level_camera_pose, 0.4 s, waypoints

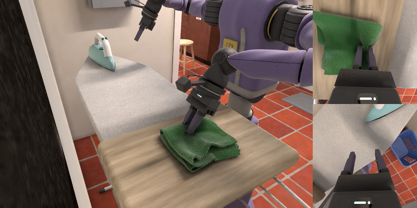R -82 221 930, -50 87 1, 3 0 100, 48. L 80 319 412, -44 86 -24, -47 1 88, 13. Camera 1273, 0 52 85, 100 0 0
R479555483450587501503500600048 L520580353456586476453501588013

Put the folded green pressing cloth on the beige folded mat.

L520580353456586476453501588050
